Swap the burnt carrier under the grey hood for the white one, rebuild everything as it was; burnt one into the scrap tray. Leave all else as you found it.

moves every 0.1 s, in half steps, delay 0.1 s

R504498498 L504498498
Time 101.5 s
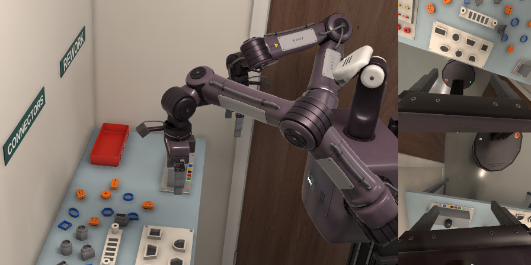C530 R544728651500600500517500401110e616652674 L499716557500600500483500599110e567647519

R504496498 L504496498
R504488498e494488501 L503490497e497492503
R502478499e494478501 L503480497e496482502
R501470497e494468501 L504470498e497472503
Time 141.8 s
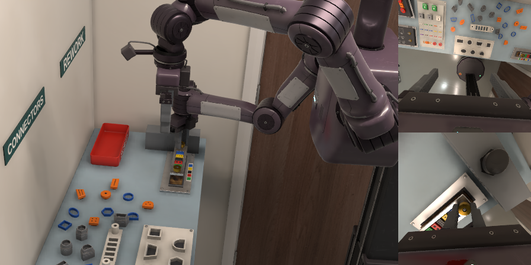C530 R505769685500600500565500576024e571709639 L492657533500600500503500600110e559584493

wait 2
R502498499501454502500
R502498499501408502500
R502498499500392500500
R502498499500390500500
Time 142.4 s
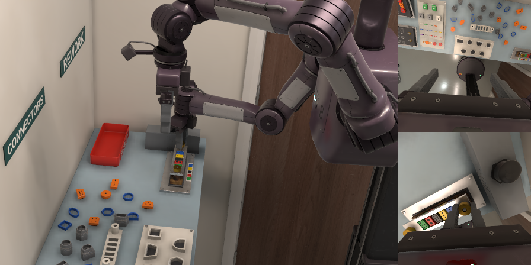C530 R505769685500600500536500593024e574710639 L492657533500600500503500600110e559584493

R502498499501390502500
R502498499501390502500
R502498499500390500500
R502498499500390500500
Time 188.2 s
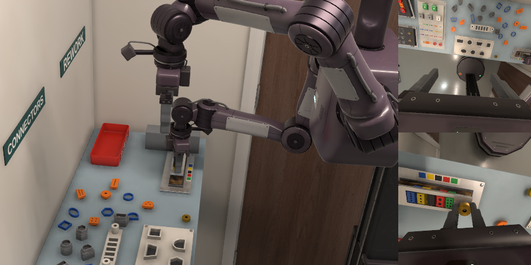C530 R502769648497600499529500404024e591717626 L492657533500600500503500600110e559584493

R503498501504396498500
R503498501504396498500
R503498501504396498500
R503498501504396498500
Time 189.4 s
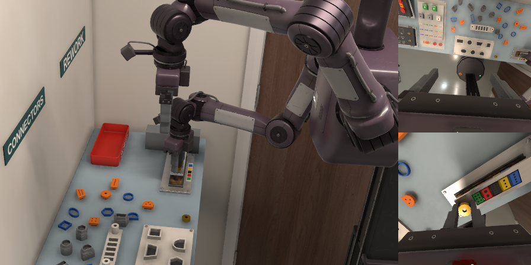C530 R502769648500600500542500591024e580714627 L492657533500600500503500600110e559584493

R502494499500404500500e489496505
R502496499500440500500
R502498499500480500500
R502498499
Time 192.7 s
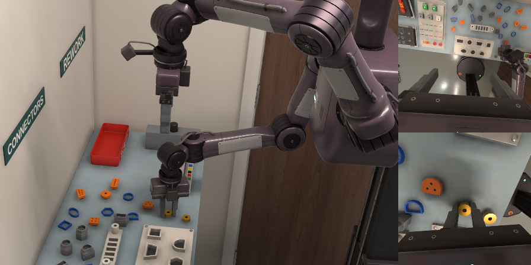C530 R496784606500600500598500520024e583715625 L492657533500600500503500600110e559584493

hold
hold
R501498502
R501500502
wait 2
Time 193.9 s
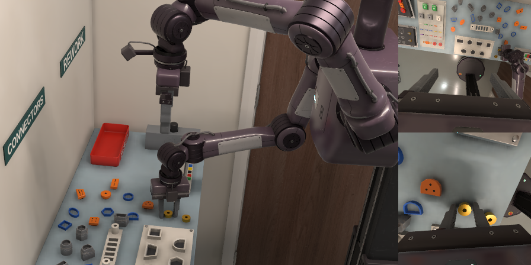C530 R497784606500600500598500520038e583715625 L492657533500600500503500600110e559584493

hold
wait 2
R502482499
R502464499
R503450501
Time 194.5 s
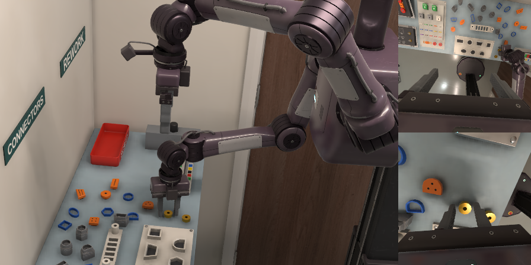C530 R496782606500600500598500520038e583715625 L492657533500600500503500600110e559584493

R503442503500502500518
R504446514500506500500
R506454530502508499500
R508460555500508500500
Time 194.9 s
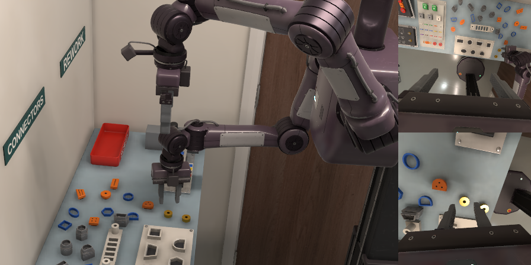C530 R497769609500600500599500516038e586715621 L492657532500600500503500600110e559584493

R510466579500510500500
R513474590500510500500
R513482592500510500500
R512488593500510500500
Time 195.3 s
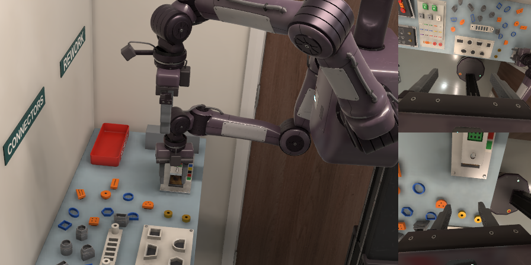C530 R499763626499600500600501510056e588716621 L492657533500600500503500600110e559584493

R510490594502510499500
R510494594502510499500
R512498593500510500500
R513502592500510500500
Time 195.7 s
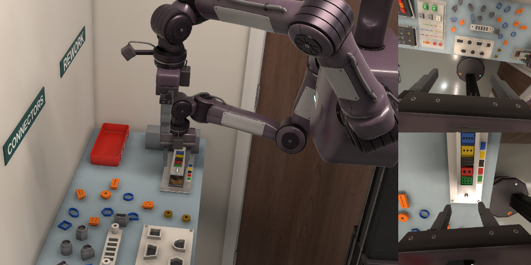C530 R501762646500600500600500502056e587716624 L492657533500600500503500600110e559584493

R513504590500512500500
R510510574501510502500
R507514551503510501500
R507510525
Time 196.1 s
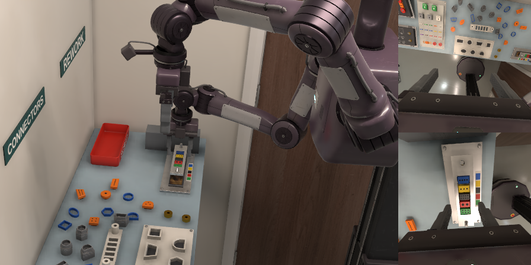C530 R503765665500600500600500493056e585715630 L492657533500600500503500600110e559584493

hold
hold
R501496497
R502500499
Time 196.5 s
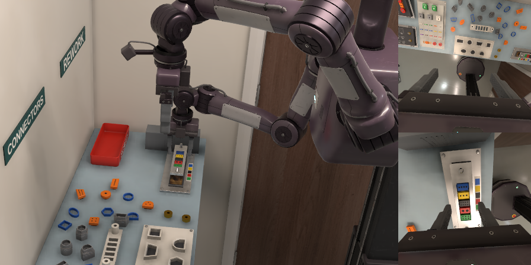C530 R504765666500600500600500492056e585715630 L492657533500600500503500600110e559584493

R502516499
R501530497
R502528499
R502520499
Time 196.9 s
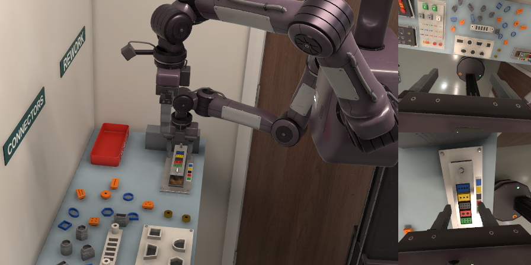C530 R503770666500600500600500492056e585715632 L492657533500600500503500600110e559584493

hold
hold
R502498499500500500460
R504498498500500500460
R502498499500500500460
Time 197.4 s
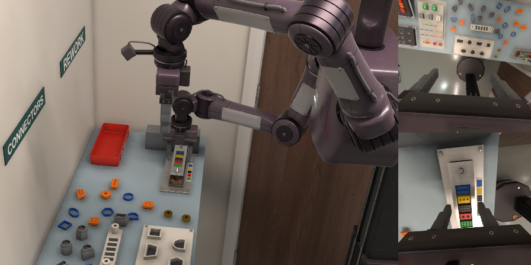C530 R503772666500600500600500492056e586715633 L492657533500600500503500600110e559584493

hold
hold
R504498498500500500460
R504498498500500500490
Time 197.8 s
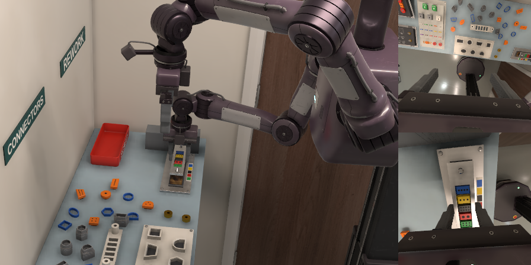C530 R503772666500600500600500492043e586715633 L492657533500600500503500600110e559584493

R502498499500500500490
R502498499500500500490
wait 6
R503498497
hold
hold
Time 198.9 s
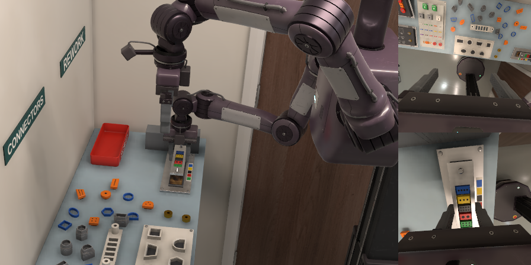C530 R503772666500600500600500492043e586715633 L492657533500600500503500600110e559584493

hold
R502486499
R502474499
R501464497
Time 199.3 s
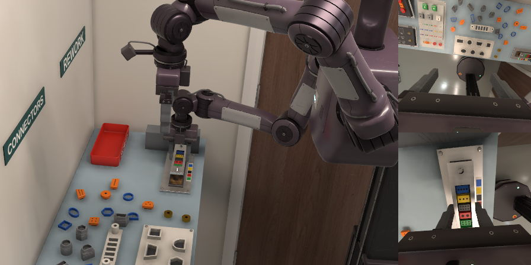C530 R503770666500600500600500492043e586715632 L492657533500600500503500600110e559584493

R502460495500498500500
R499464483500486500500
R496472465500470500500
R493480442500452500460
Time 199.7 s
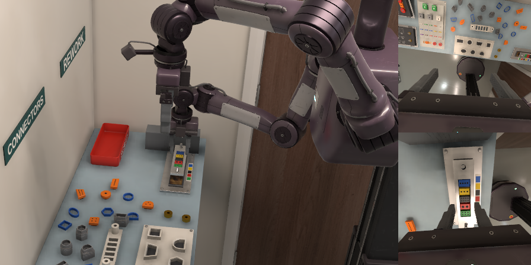C530 R503763664500600500600500500034e584715629 L492657533500600500503500600110e559584493

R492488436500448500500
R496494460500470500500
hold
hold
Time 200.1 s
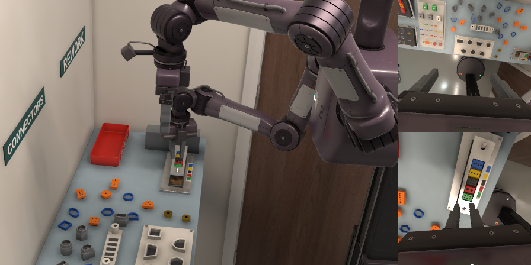C530 R501760654500600500596500528012e583715625 L492657532500600500503500600110e559584493

hold
R504496515500514500540
R506496530500526500540
R510504544500530500540
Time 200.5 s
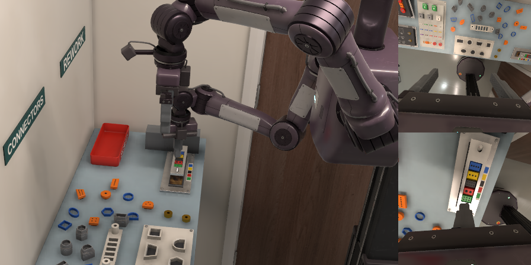C530 R502760656500600500598500521000e583715625 L492657533500600500503500600110e559584493

R511514552500532500540
R510520544500532500540
R507522525500528500540
R505514511501518502527
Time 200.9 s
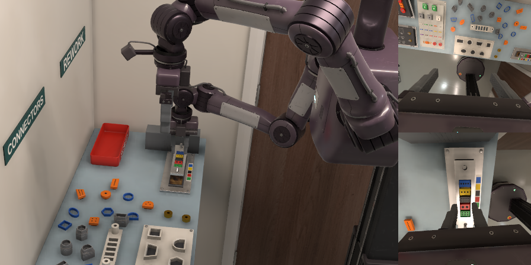C530 R503765666500600500600500495043e584715630 L492657533500600500503500600110e559584493

hold
hold
hold
hold
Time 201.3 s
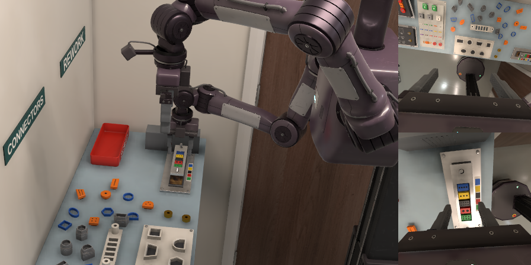C530 R503765667500600500600500492056e585715630 L492657533500600500503500600110e559584493

hold
R504516498
R503532497
R504530498
R504520498
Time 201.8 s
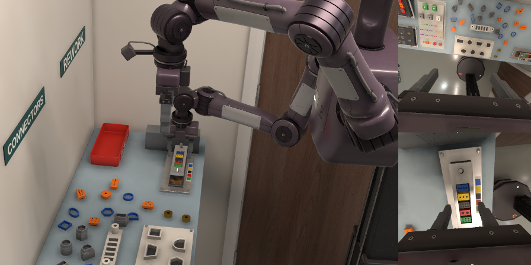C530 R503769666500600500600500492056e585715632 L492657533500600500503500600110e559584493

hold
hold
R502498499500500500460
R502498499500500500460
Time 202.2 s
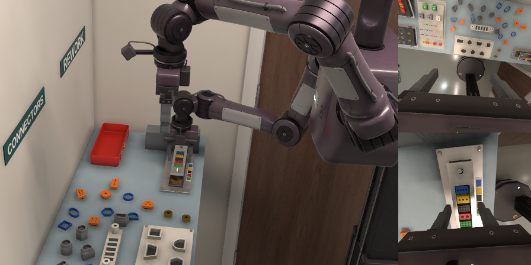C530 R504772666500600500600500492056e586715633 L492657533500600500503500600110e559584493

R502498499500500500460
hold
R502498499500500500460
R502498499500500500490
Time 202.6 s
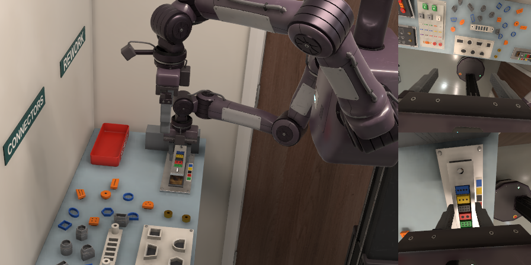C530 R504772666500600500600500492043e586715633 L492657533500600500503500600110e559584493

R502498499500500500490
R504498498500500500490
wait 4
R502486499
R502474499
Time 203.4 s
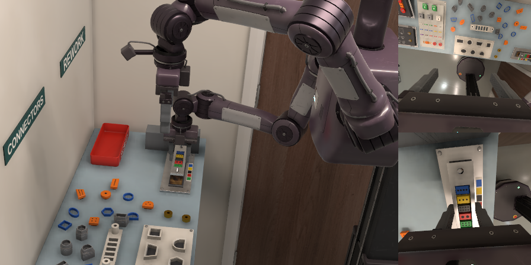C530 R504772666500600500600500492043e586715633 L492657533500600500503500600110e559584493

R504464498
R502460495500496500500
R499462483500484500500
R496470465500468500500
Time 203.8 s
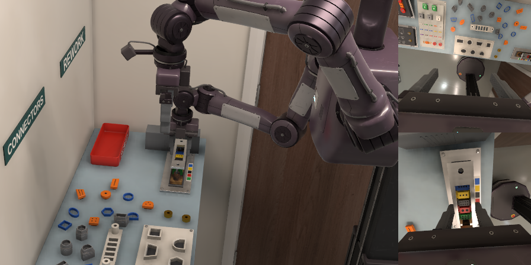C530 R504764666500600500600500495043e585715630 L492657533500600500503500600110e559584493

R493480442500452500500
R488488427500442500500
R487496419500436500500
R489502418500436500500
